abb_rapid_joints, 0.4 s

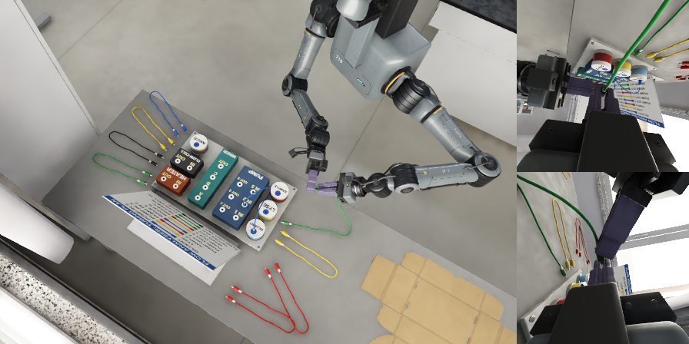R joints 30 -9 -64 94 19 -31 -76, 499 291 904, 71 70 0, 1 -1 100, 4. L joints 116 95 -109 125 -43 14 -98, 476 321 917, 57 -58 -58, 71 70 0, 11. Torso joints 216. Base. Camera 1021 625 2249, -27 -33 -91, -83 56 4
T_ROB_R: MoveAbsJ [30.0,-9.3,-64.3,93.6,19.3,-31.0,-75.7], vmax, fine, tool0;
T_ROB_R: g_MoveTo 4.0;
T_ROB_L: MoveAbsJ [115.9,95.5,-109.0,125.0,-42.8,13.9,-97.7], vmax, fine, tool0;
T_ROB_L: g_MoveTo 10.9;
Set_torso [215.9];
Set_base [0.0,0.0,0.0];

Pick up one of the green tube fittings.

T_ROB_R: g_MoveTo 0.0;
T_ROB_L: g_MoveTo 25.9;
Set_base [-0.2,-0.2,0.0];
